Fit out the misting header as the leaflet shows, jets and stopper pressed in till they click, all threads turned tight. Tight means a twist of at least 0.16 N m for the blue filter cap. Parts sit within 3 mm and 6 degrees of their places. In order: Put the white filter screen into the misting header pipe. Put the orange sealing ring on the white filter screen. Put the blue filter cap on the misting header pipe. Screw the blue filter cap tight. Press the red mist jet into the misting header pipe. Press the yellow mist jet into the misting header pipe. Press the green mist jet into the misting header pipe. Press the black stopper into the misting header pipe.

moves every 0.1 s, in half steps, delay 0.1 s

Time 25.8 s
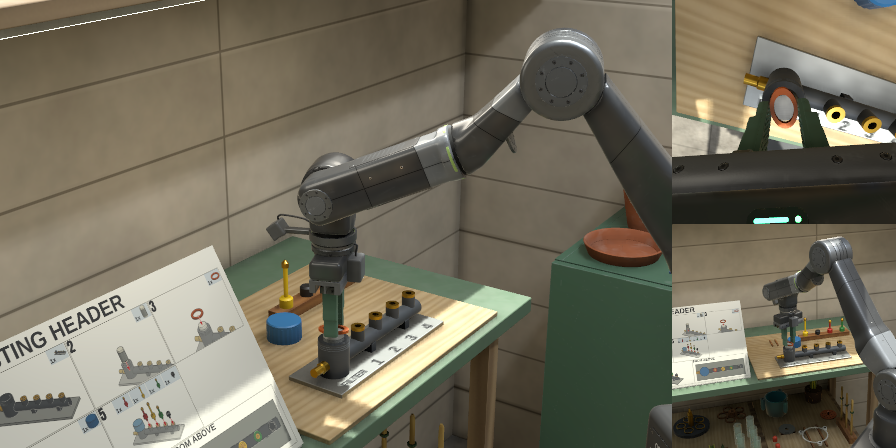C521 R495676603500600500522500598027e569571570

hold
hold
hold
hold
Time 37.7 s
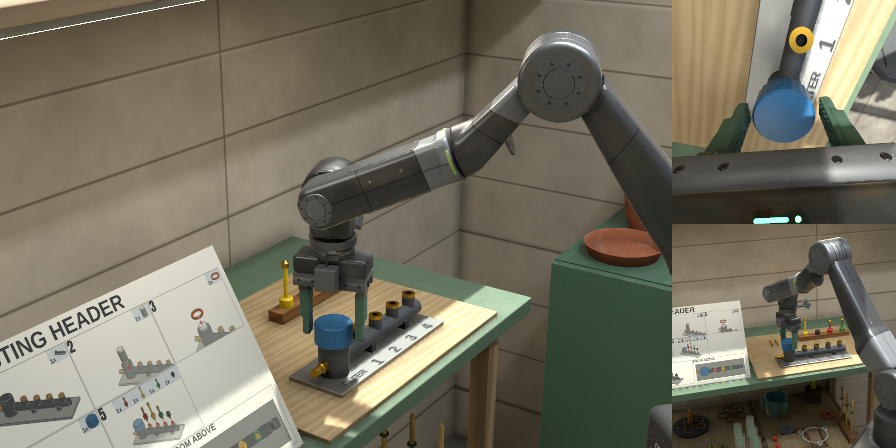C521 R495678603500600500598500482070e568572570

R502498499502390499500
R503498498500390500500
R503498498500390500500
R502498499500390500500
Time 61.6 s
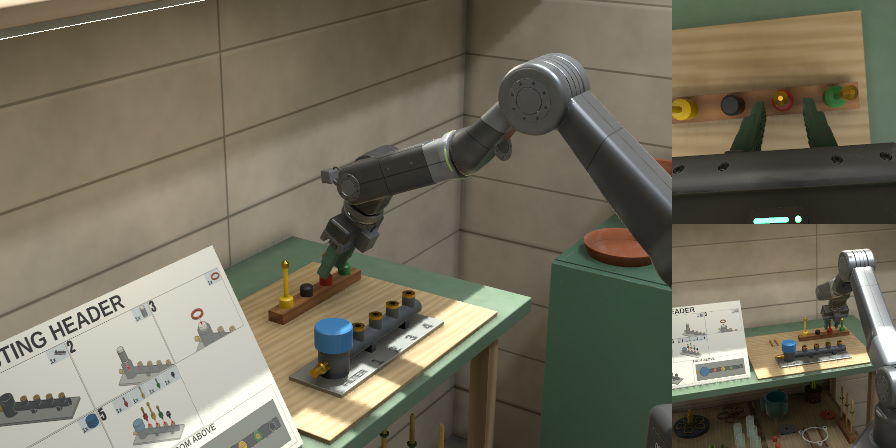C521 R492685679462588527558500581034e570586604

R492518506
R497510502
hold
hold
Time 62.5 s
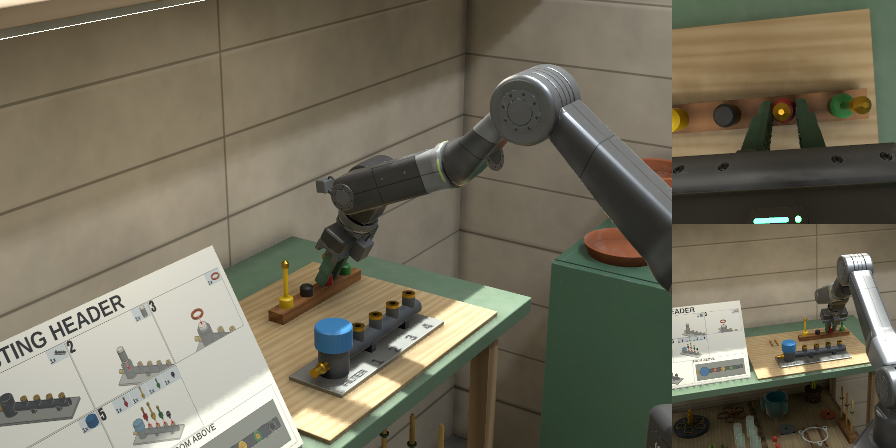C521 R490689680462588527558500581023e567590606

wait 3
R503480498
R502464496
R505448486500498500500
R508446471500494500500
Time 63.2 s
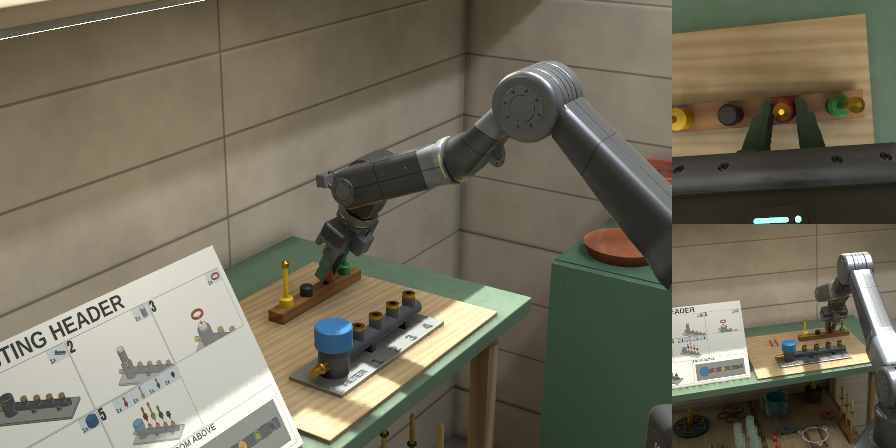C521 R490686680462588527558500581023e568588605

R515454443500492500500
R519470417500492500500
R521478403500492500500
R522480400500492500500
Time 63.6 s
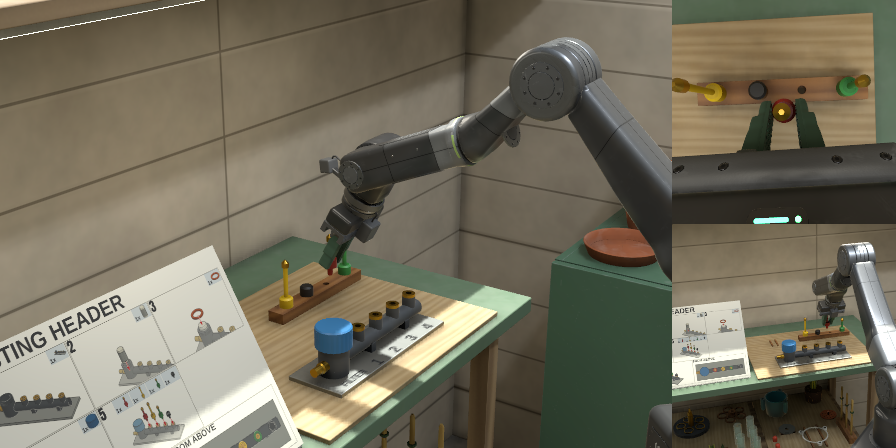C521 R493677669461588526554500584023e573578598

R523482402499490498500
R525482401499490498500
R523482402500492500500
R523480402500492500500
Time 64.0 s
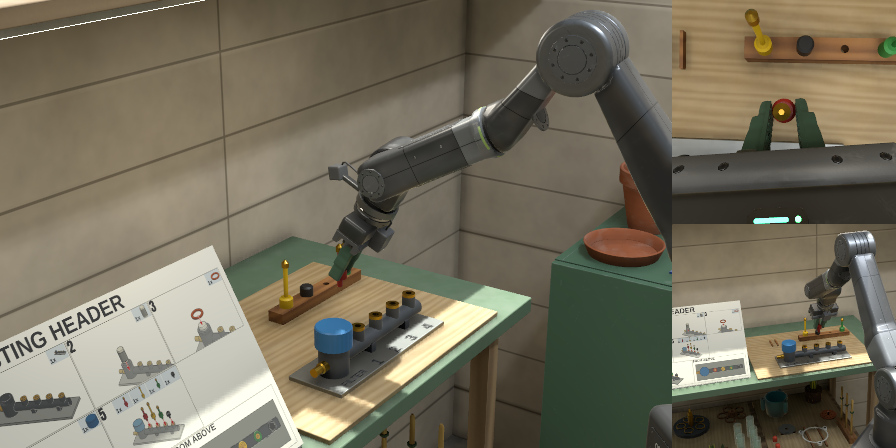C521 R498673648459588523548499588023e579567586

R523482402498490501500
R523484402498490501500
R520494414499492498500
R518506431499494498500
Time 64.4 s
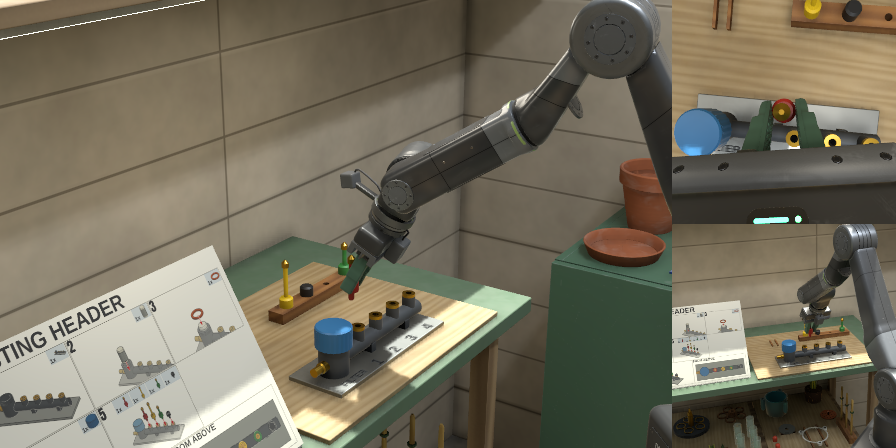C521 R502670627457588520542500591023e586559575

R511518459
R505524481
R504518495
hold
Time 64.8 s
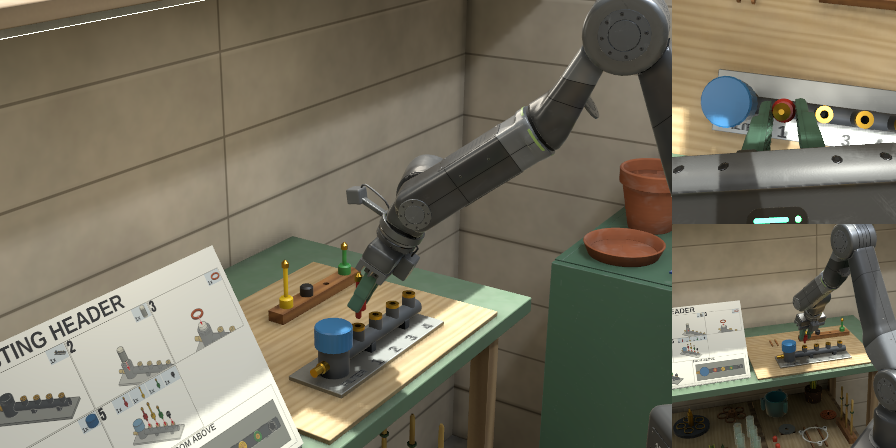C521 R504673617457589519540500592023e587558571

hold
hold
R500504500
R500510500503500500500
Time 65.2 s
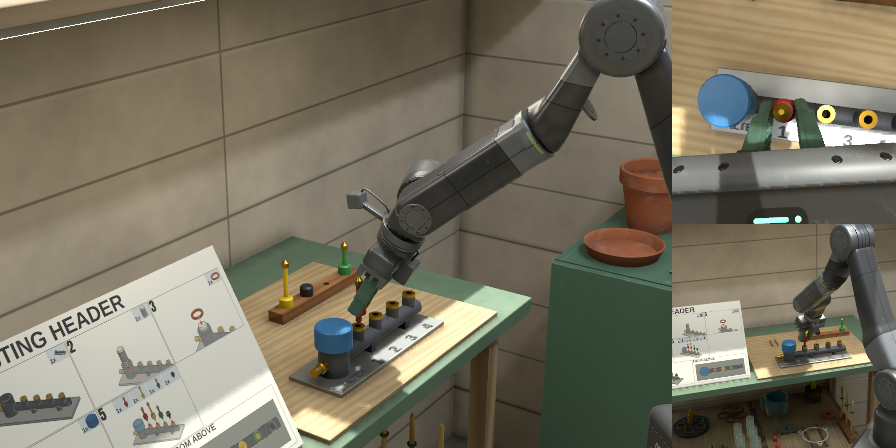C521 R504674617457589518540500592023e586558571

R500512500
R500514497
R502518499
R502520499
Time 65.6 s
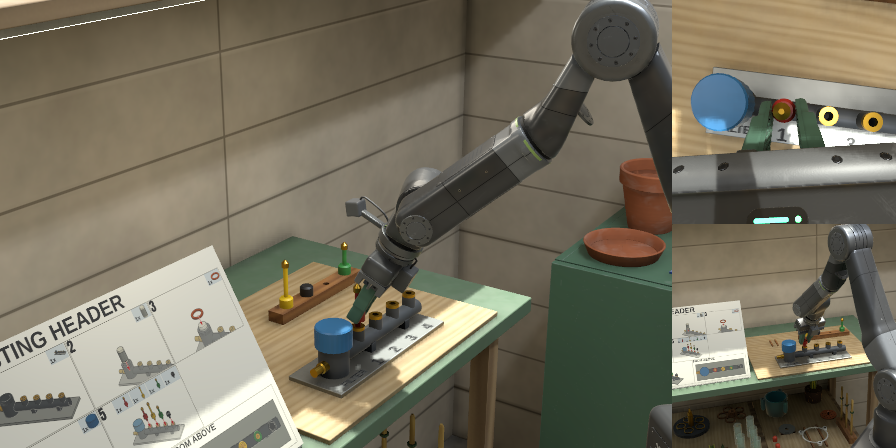C521 R504677617457588519540499592023e584559571

R503520498
R503518498
hold
R502516499
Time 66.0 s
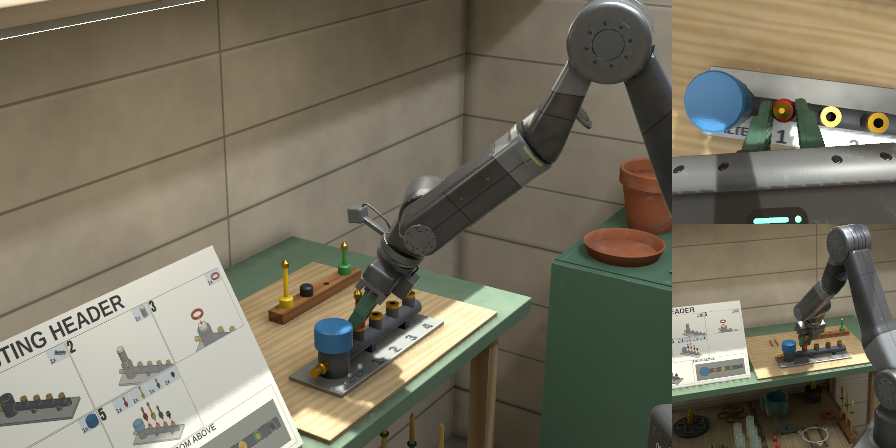C521 R504679617456588520540499592023e583560572

R502510499
R502504499
R502498499
R502494499
hold
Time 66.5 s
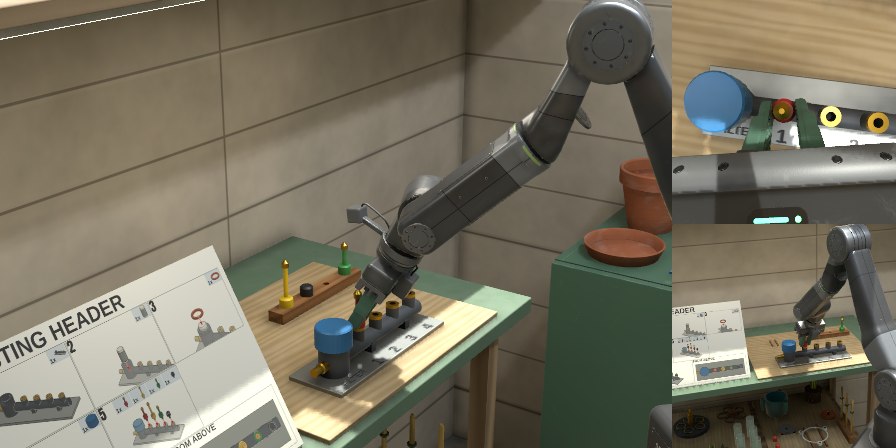C521 R504679617457588520540499592023e583560572

hold
R503498498
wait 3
R502498499500500500511
hold
hold
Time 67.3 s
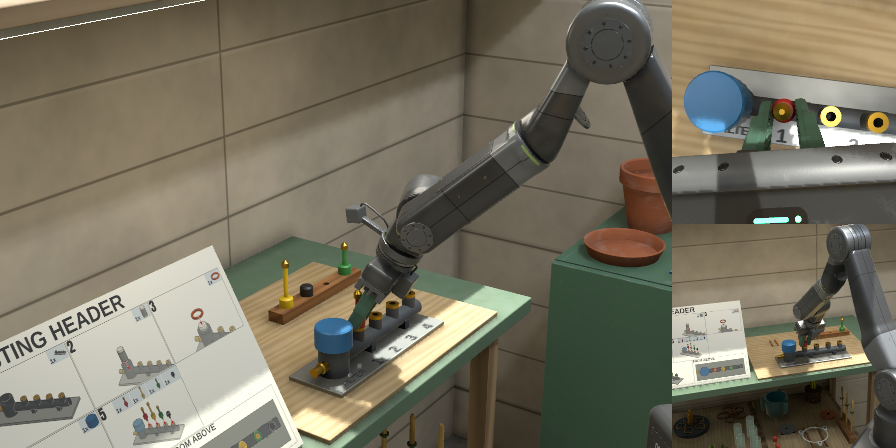C521 R504679617457588519540499592023e583560572

hold
R506492498
R514476495
R523456490
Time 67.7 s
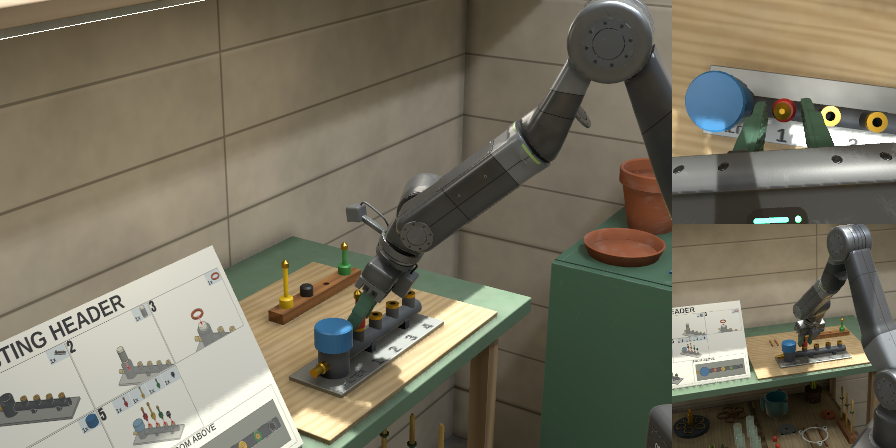C521 R504678617457588519540499592034e583560572

R529436485
R526428495500502500503
R509432521
R484450548500504500504
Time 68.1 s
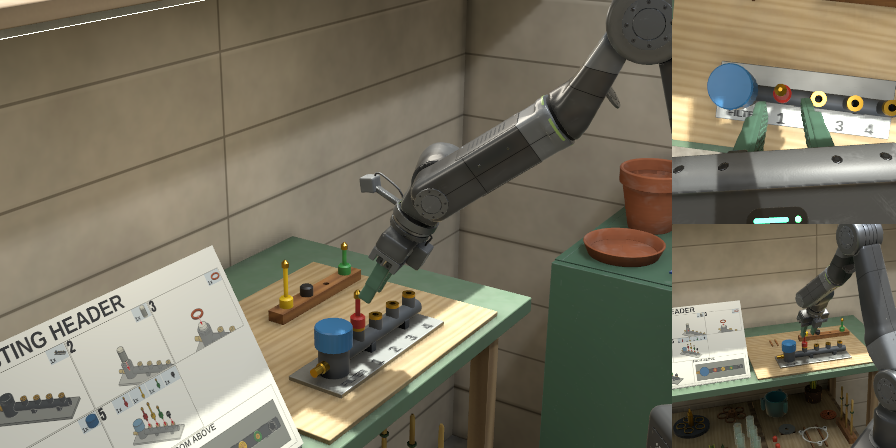C521 R509665616457588520541499591034e594554569

R460484566
R444514575499502498500
R440524579500504500500
R438524577500504500503
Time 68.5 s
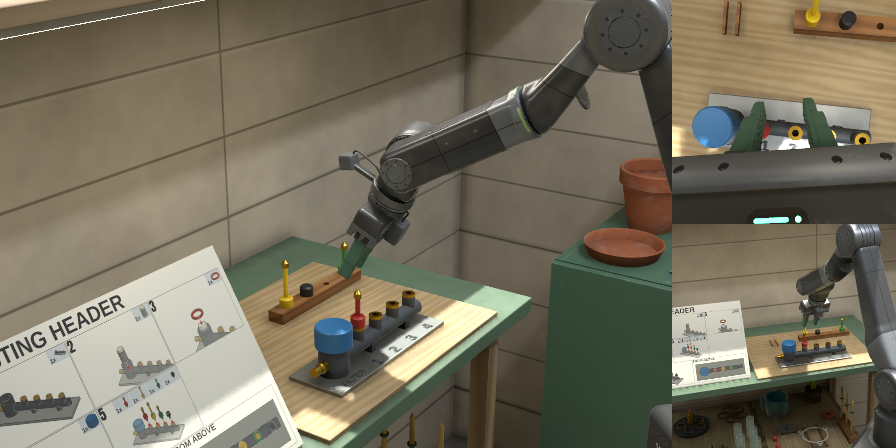C521 R500663631458589520543500591038e589557574

R440524576
R442530572501502502500
R445538563
R451548551501502502500
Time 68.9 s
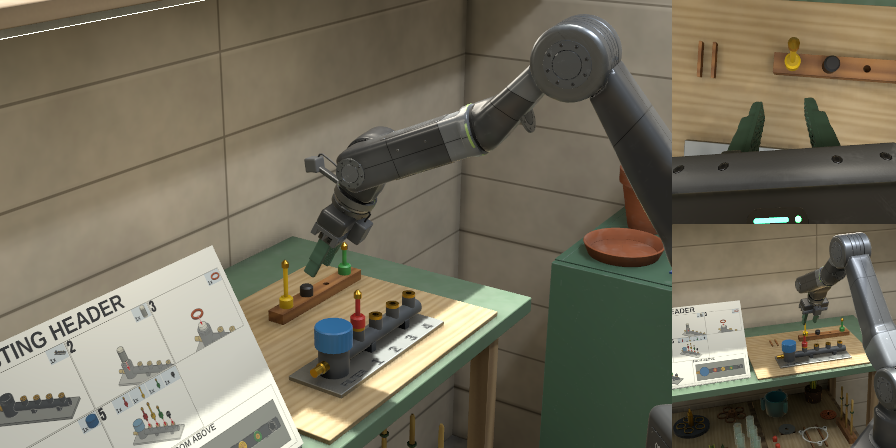C521 R486670647459589521544500590041e576569585

R460554536
R468552524
R478540514
R488524507
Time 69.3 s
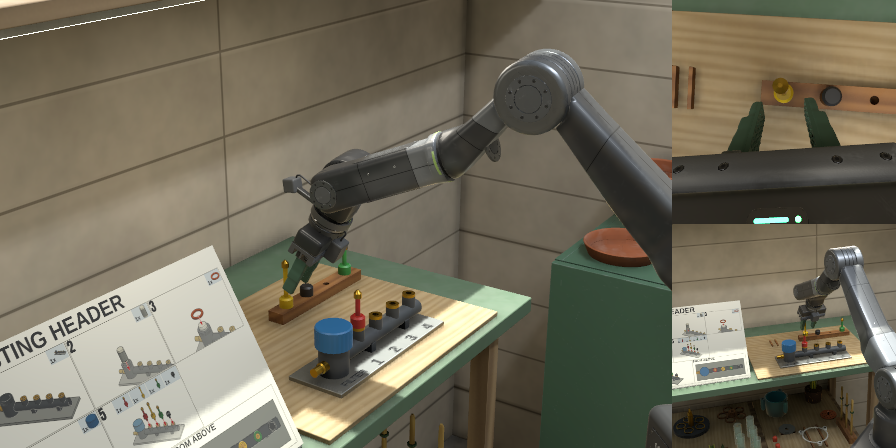C521 R478681655459589521545500589041e566582592

R497510500
hold
hold
hold
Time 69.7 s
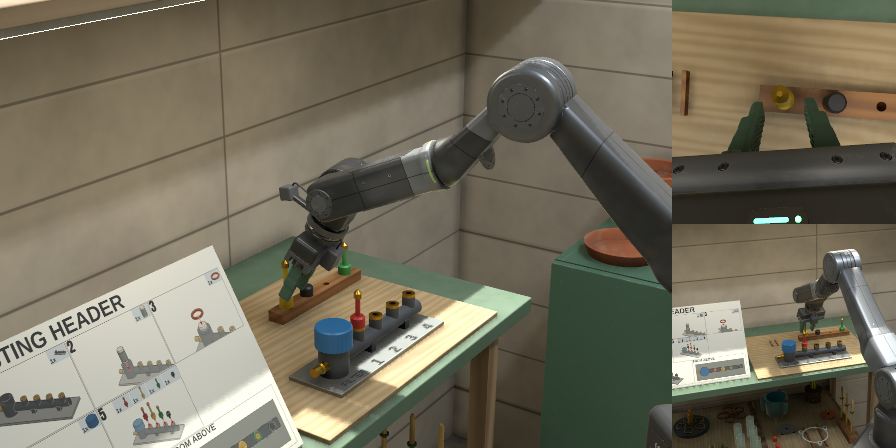C521 R477684655459589521545500589041e564585593

R495510504500500500497
R489520506500500500494
R489526506
R492518503
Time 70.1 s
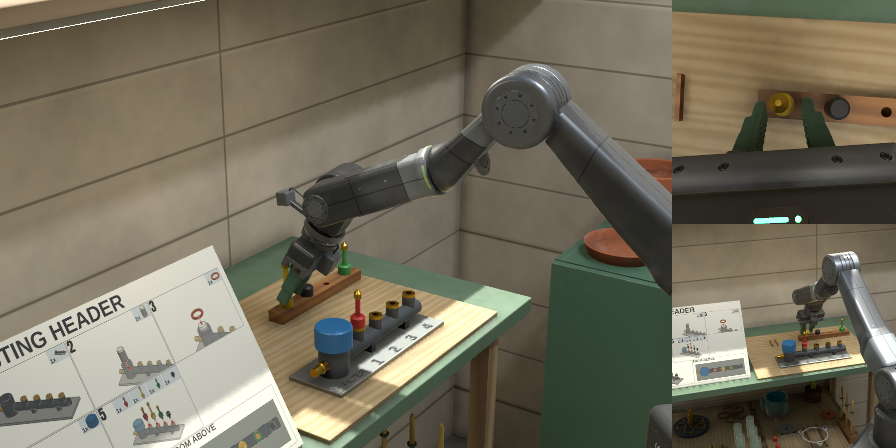C521 R475687656459589521545500589035e562587594

R496510501
hold
hold
R503498498500500500478
hold
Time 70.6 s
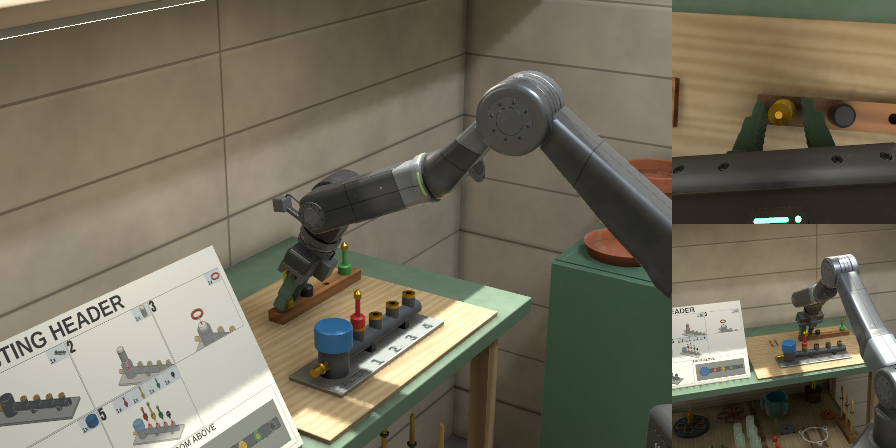C521 R474689657459589521545500589035e561590594

hold
hold
hold
R502496499
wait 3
R502480499
